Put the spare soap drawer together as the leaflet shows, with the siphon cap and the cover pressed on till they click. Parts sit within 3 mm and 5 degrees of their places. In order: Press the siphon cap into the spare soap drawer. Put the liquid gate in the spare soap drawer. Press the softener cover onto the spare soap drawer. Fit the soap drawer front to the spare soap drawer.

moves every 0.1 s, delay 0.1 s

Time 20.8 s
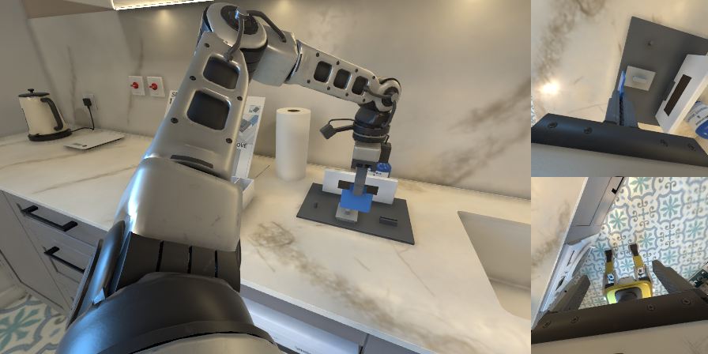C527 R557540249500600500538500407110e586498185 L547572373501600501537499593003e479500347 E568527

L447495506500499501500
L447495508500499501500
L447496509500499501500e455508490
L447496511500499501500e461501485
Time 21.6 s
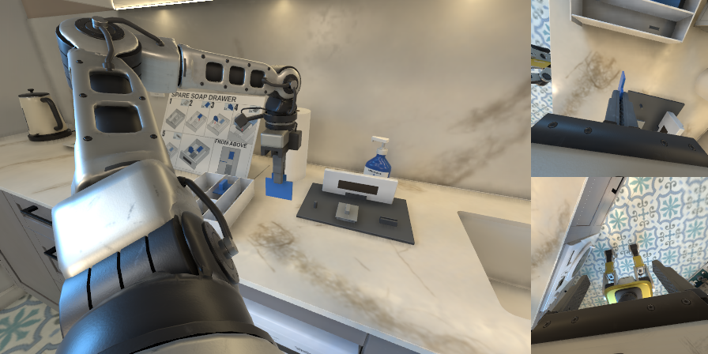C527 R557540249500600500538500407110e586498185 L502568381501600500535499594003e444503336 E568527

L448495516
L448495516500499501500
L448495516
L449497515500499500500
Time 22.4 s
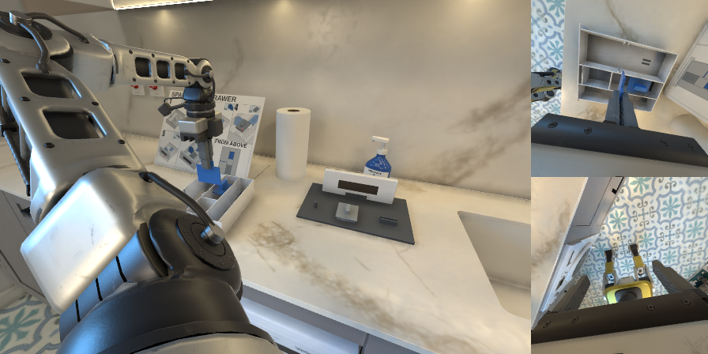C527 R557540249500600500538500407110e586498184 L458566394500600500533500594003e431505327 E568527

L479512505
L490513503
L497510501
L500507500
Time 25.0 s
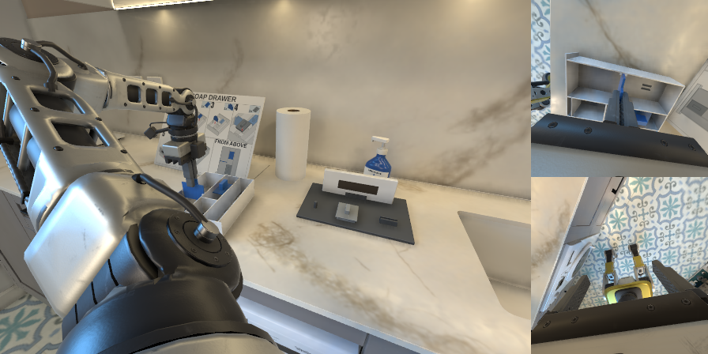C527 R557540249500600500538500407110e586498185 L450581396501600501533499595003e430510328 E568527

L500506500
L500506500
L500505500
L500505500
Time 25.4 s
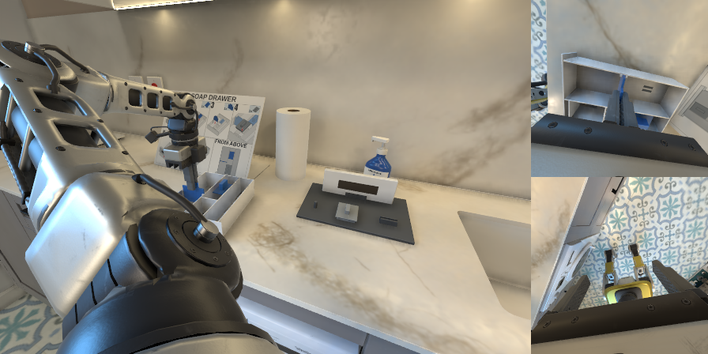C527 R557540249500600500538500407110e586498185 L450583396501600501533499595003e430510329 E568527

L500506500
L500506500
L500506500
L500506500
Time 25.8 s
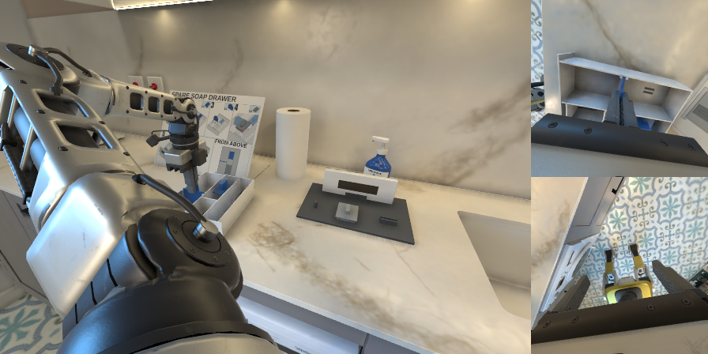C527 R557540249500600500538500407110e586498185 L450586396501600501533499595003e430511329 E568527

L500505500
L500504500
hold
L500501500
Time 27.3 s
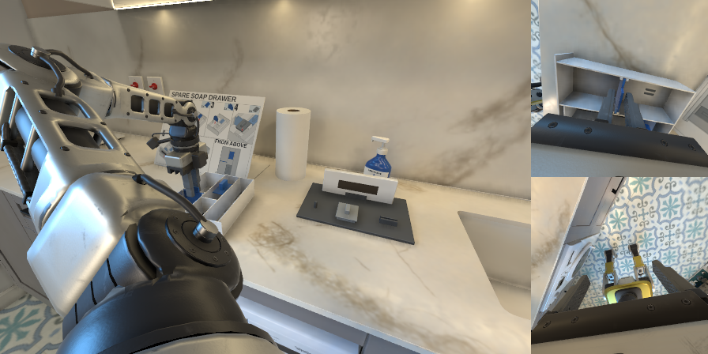C527 R557540249500600500538500407110e586498185 L450587396501600501533499595018e430511329 E568527

L501484500500500500526
L504479499
L512480499500502500500
L527485497500506500500
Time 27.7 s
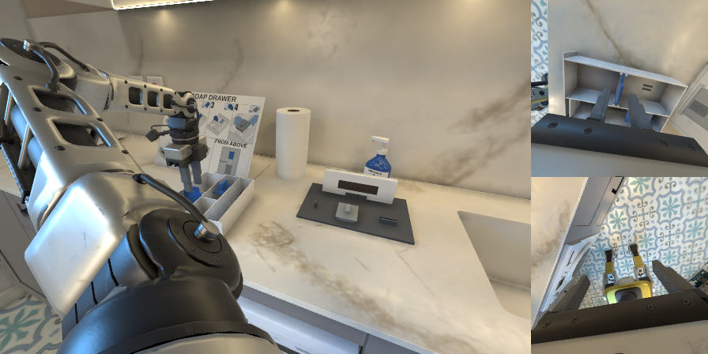C527 R557540249500600500538500407110e586498185 L452579396501600501533499594044e430509328 E568527

L542490496499512500500
L553494495499520500500
L559498494500527500500
L560500494500531500500
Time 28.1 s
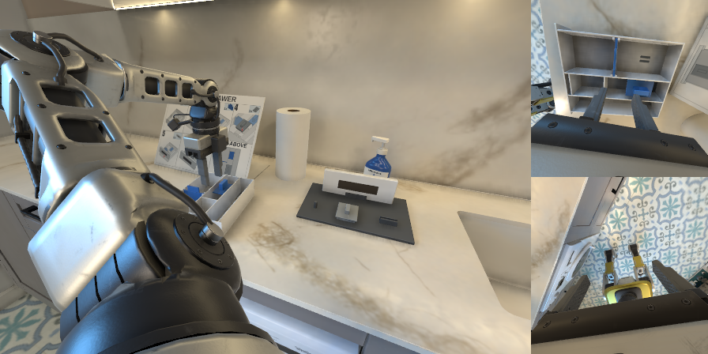C527 R557540249500600500538500407110e586498185 L471575394501600500554499584044e435509333 E568527

L560500494500532500500
L561501494500532500500
L560501494500531500500
L559501494500531500500
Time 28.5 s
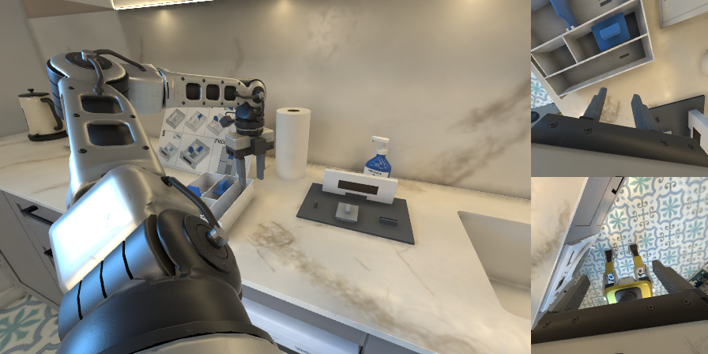C527 R557540249500600500538500407110e586498185 L498575391500600500587500549044e445517345 E568527

L555501495500529500500e532551528
L546502496500524500500e536567525
L538502497500520499500e541570517
L537501497500519499500e547555510
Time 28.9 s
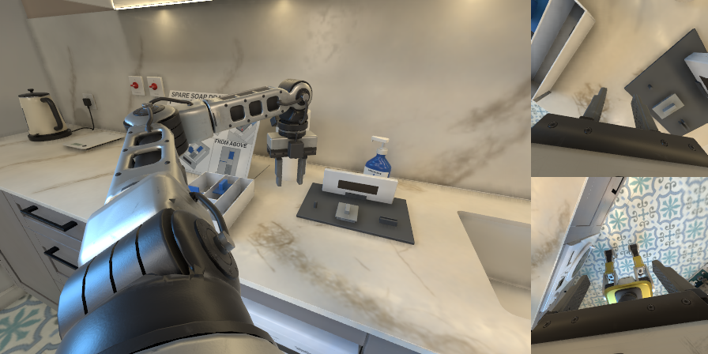C527 R557540249500600500538500407110e586498184 L519576389500600500599500511044e461543355 E568527

L544501496500522500500e549530506
L551502495501525501500e550511504
L552504494501524500500e547499503
L550506494501519500500e542495500
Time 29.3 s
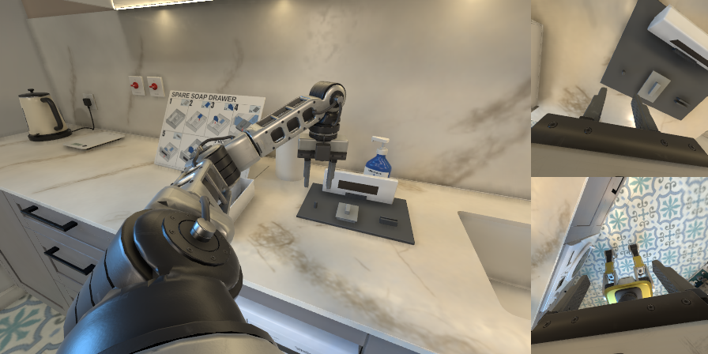C527 R557540249500600500538500407110e586498185 L539577387499600500597500477044e483551357 E568527

L540510496501512500500e531493499
L527515498500506499500e518496499
L513516499e506502499
L504513500e500503500
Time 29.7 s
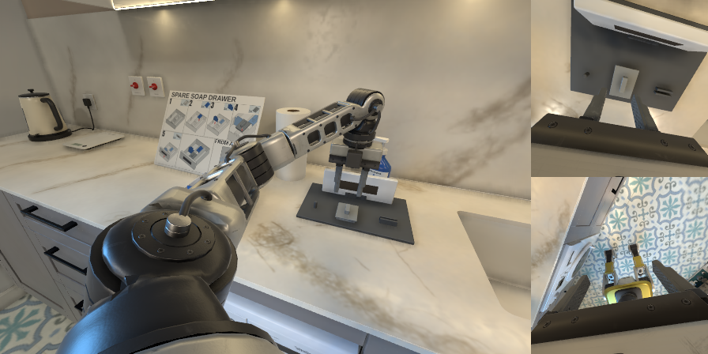C527 R557540249500600500538500407110e586498185 L554582386499600500592500462044e492549357 E568527

L501508500
L500504500
L500502500
hold
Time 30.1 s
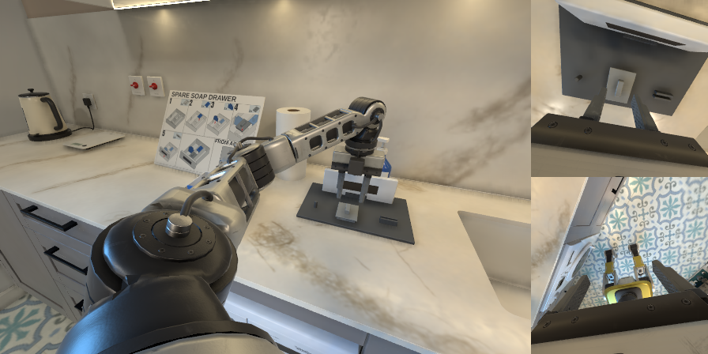C527 R557540249500600500538500407110e586498185 L555585386500600500593500462044e492550357 E568527

hold
L500505500
L499511500
L499514500
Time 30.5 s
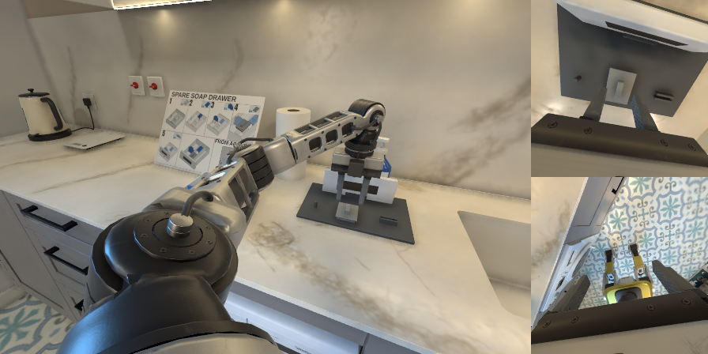C527 R557540249500600500538500407110e586498185 L555587386500600500593500462044e491551357 E568527

L500515501
L500513500
L500510500
L500506500
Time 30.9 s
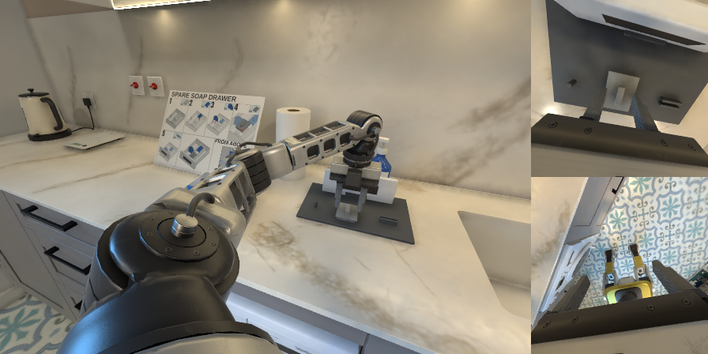C527 R557540249500600500538500407110e586498185 L555593386500600500593500462044e490552356 E568527

L500503500
L500501500
L500500500500500500460
L500500500500500500460
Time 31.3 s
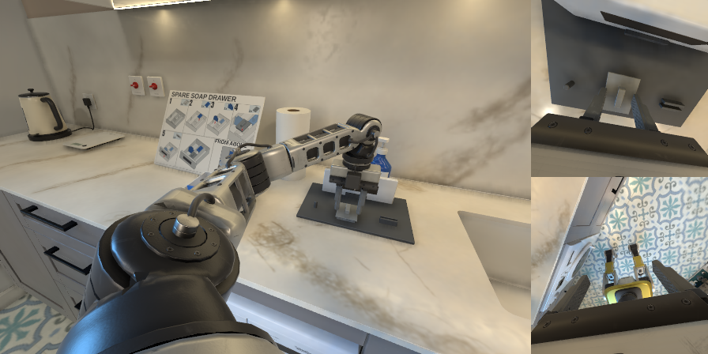C527 R557540249500600500538500407110e586498185 L555594386500600500593500462033e490553356 E568527

L500500500500500500467
hold
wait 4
L499493500
L496486500
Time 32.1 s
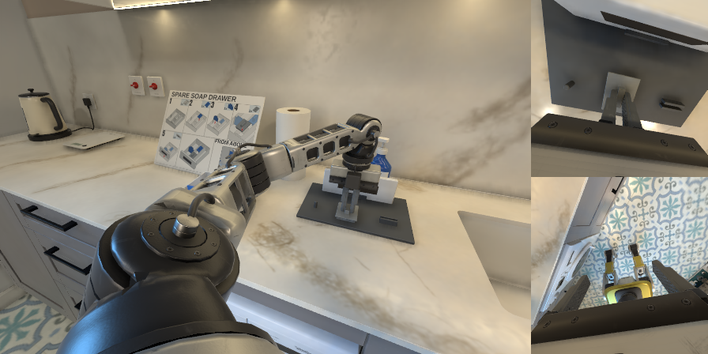C527 R557540249500600500538500407110e586498185 L554593386500600500593500462011e490552356 E568527

L484481499
L471481498
L457483497500499500500
L450486496
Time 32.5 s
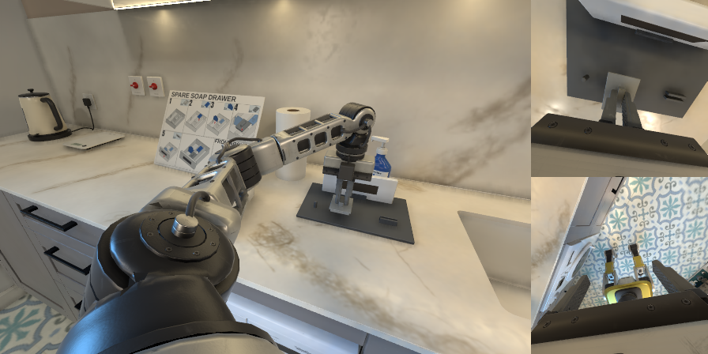C527 R557540249500600500538500407110e586498185 L546586385500600500593500462011e478548357 E568527

L446488496499499501500
L446489496499499501500
L446490496500499500500
L445491495500499500500
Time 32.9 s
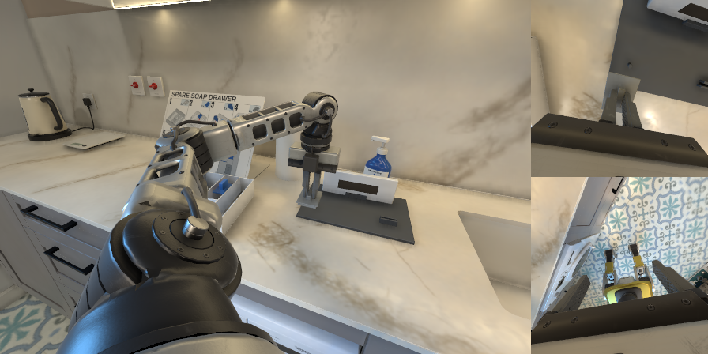C527 R557540249500600500538500407110e586498184 L522580383500600501593500464011e455536353 E568527

L445491495499499500500
L446491496499499500500
L446491497500498500500e463478469
L445491496
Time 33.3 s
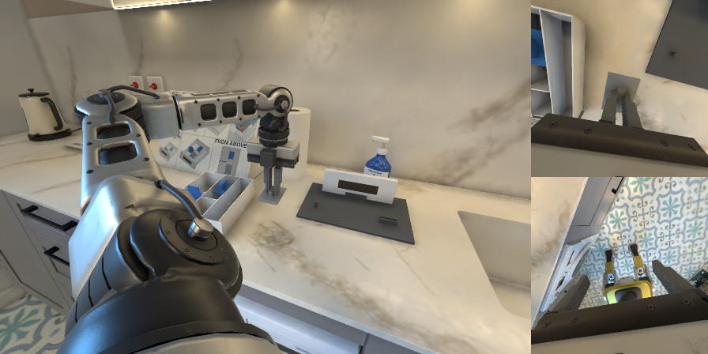C527 R557540249500600500538500407110e586498185 L499577381500600501594500465011e436522340 E568527

L445492495
L446493496499499501500
L448495497
L451499497500499500500
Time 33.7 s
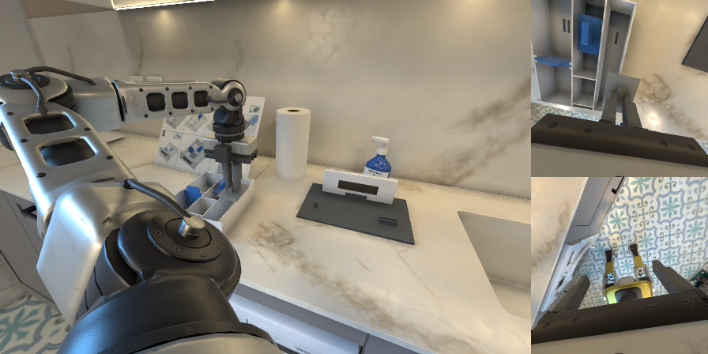C527 R557540249500600500538500407110e586498185 L475574380500600500594500467011e424517326 E568527

L462506497
L475511498
L488512499
L497511500
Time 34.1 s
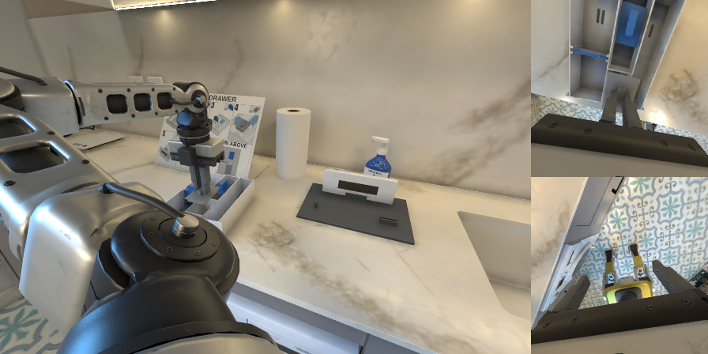C527 R557540249500600500538500407110e586498185 L460577378500600500595500467011e420517319 E568527

L501507500
L501504500
hold
hold
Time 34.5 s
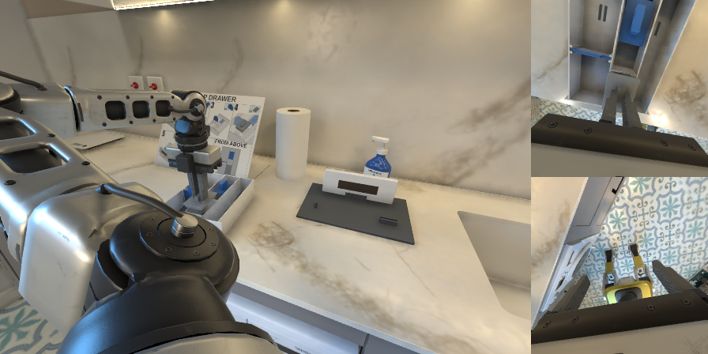C527 R557540249500600500538500407110e586498185 L460580378500600500595500467011e420518319 E568527

hold
L500501501
L500503501
L500505500
L500506500
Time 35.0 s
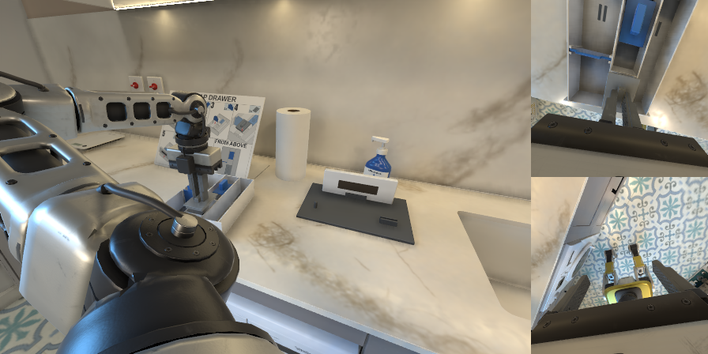C527 R557540249500600500538500407110e586498185 L460581378500600500595500467011e420518319 E568527

L500506500
L500506500
L500505500
L500505500
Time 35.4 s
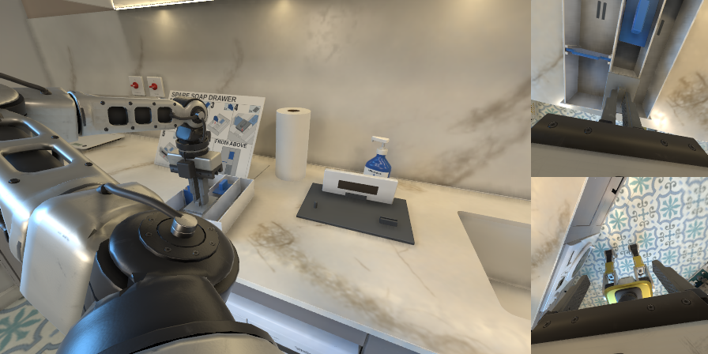C527 R557540249500600500538500407110e586498185 L460583379500600501595500467011e420518319 E568527

L500506500
L500506500
L500509500
L500511500
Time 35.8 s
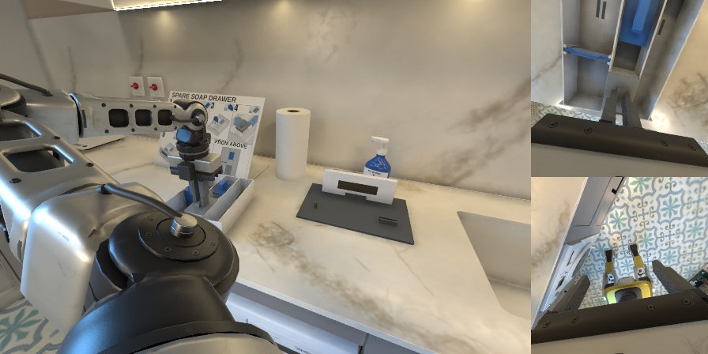C527 R557540249500600500538500407110e586498185 L460584379500600501595500467011e420519320 E568527

L500513500
L500515500
L500517500e500507503
L500502501
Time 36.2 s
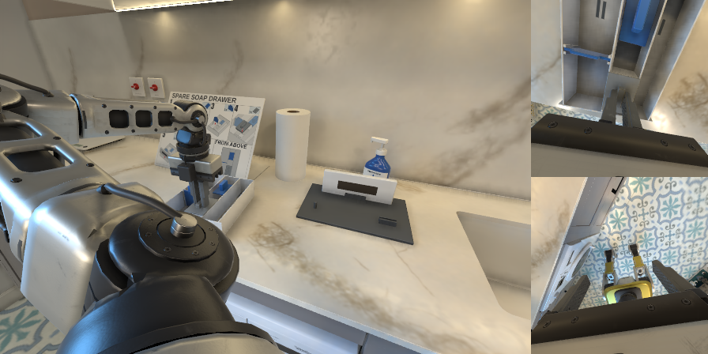C527 R557540250500600501538501407110e586499186 L460584379500600502595500468011e419519321 E568527

hold
hold
hold
hold
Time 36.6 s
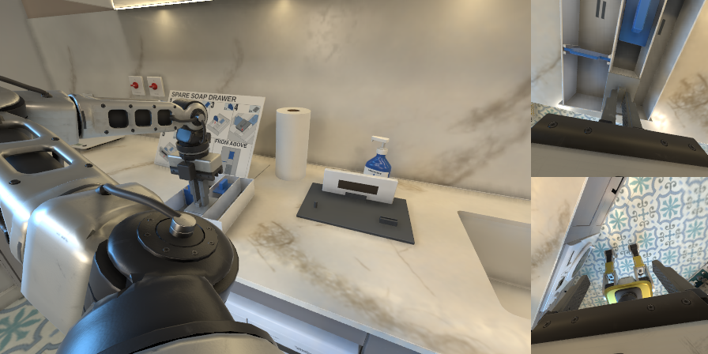C527 R557540249500600500538500407110e586498185 L460584379500600501595500467011e419519320 E568527

hold
L500500500500500500500
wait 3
L500500500500500500513
hold
hold
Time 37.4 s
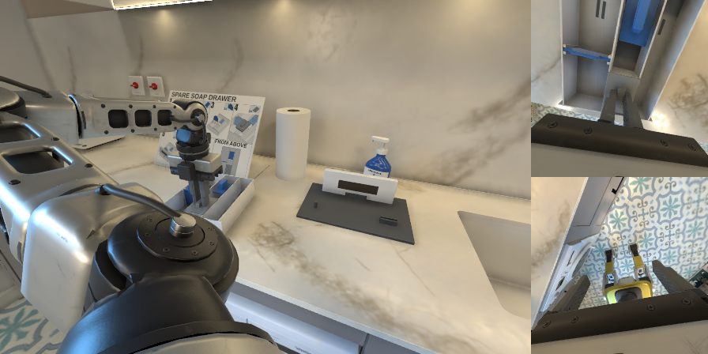C527 R557540249500600500538500407110e586498185 L460584379500600501595500467024e419519319 E568527

hold
L500498500
L500492499499500501500
L501485499499499501540
L505480500500499500540
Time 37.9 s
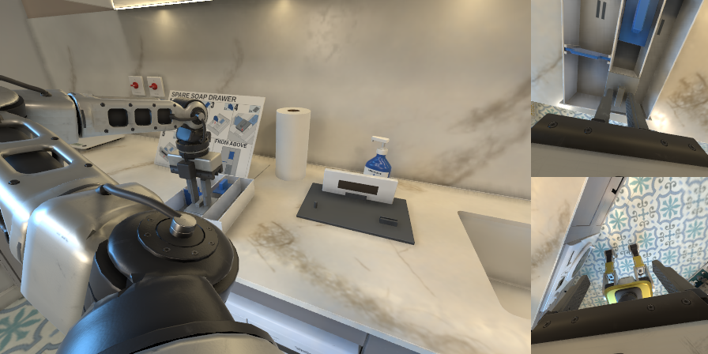C527 R557540249500600500538500407110e586498185 L460582379499600500595501468024e420518319 E568527

L513479503500498500535
L528482507499495499500
L544487511499489498500
L555491514500481498500
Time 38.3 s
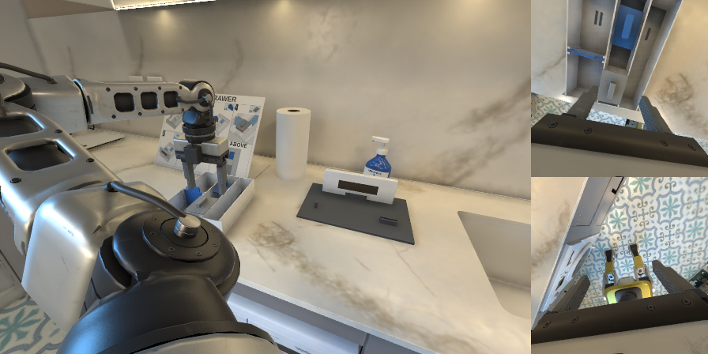C527 R557540249500600500538500407110e586498185 L469573381501600500596499474073e425517326 E568527

L560493514500475497500
L561494514500472496500e533514537
L562495515500470496500
L562496516501470496500
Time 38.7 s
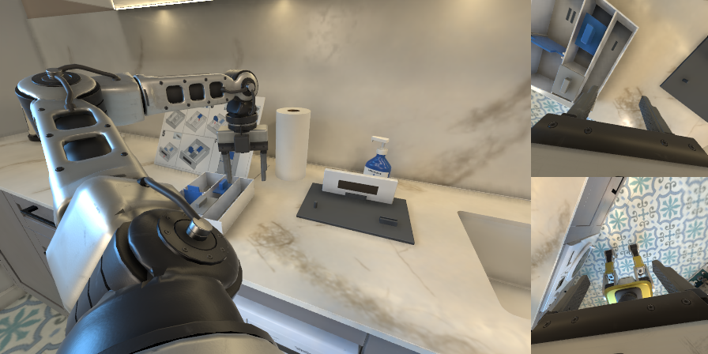C527 R557540249500600500538500407110e586498185 L495570387505600500599495511073e440522343 E568527

L561497516501471496500
L559497515502471496500
L558498516502471496500e562553525
L560497517503471496500e570542516
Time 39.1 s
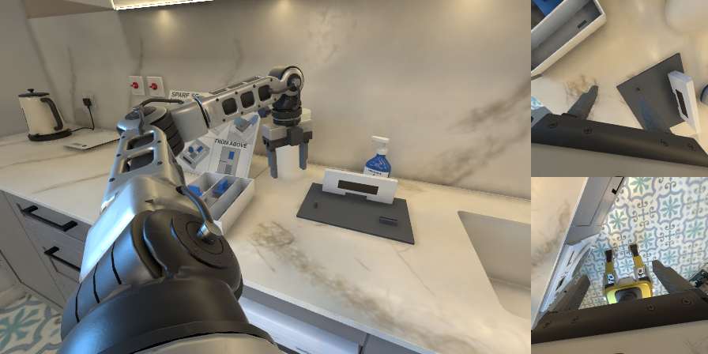C527 R557540249500600500538500407110e586498185 L521569394509599505585490552073e463541356 E568527

L562495516503471497500e571521508
L562496516504471498500e569503502
L560497516505473498500
L556500516504479498500
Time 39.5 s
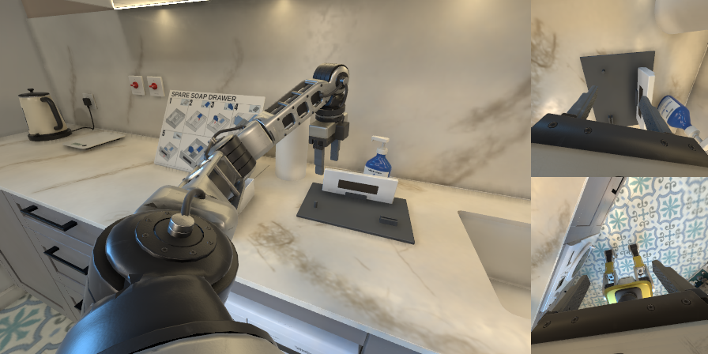C527 R557540249500600500538500407110e586498185 L548568400509599512554485583073e493546357 E568527

L548503514503485499500
L534508511503492500500
L521512507503497500500
L509512505
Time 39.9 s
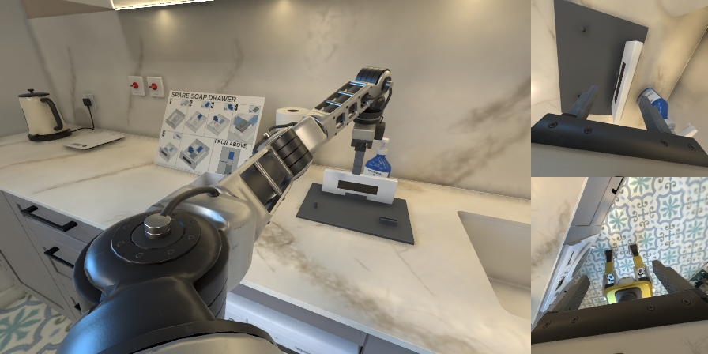C527 R557540249500600500538500407110e586498185 L566571405507598516537483591073e511542352 E568527

L502509503501500499500
L499506502
hold
hold
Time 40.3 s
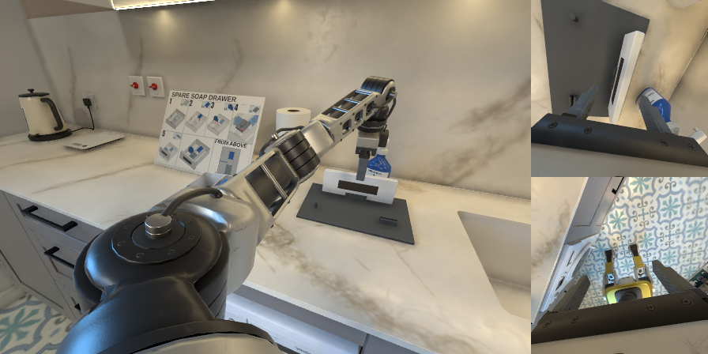C527 R557540249500600500538500407110e586498185 L567574406508598517537481591073e511543352 E568527

L500504501
L499510502501500501500
L499513502
L500514501
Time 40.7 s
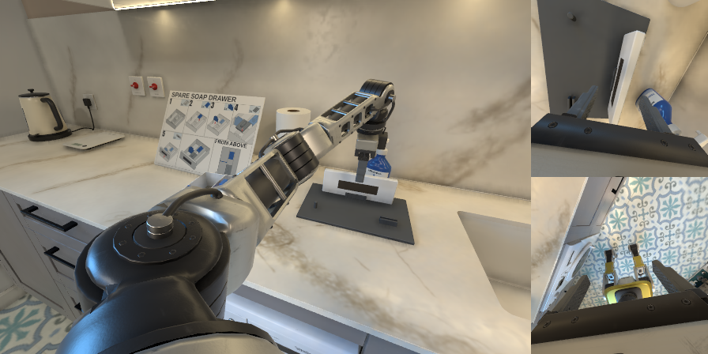C527 R557540249500600500538500407110e586498185 L567577406507598518537481591073e510545352 E568527

L500512500
L500509500
L500505500
L500503500
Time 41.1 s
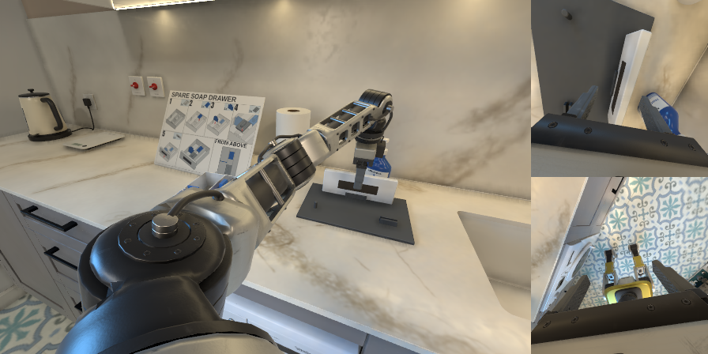C527 R557540249500600500538500407110e586498185 L567582406507598518537481591073e509547352 E568527

hold
hold
L500500500500501500460
L500500500500501500460
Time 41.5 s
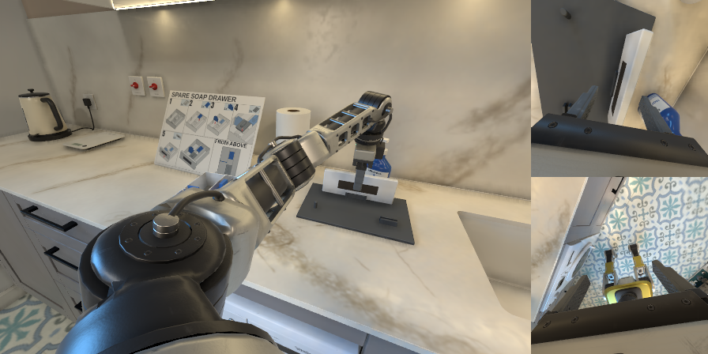C527 R557540249500600500538500407110e586498185 L567582406507598518538481591071e509547352 E568527

L500500500500500500460
L500500500500500500460
hold
hold
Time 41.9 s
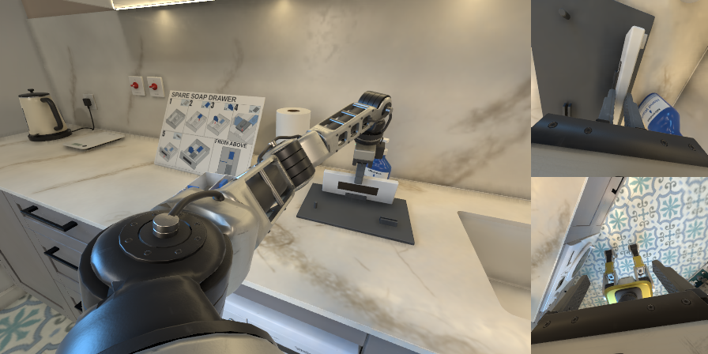C527 R557540249500600500538500407110e586498185 L567582406507598517538481591015e509547352 E568527

hold
hold
L500493500
L500485500501500500500
L497477499
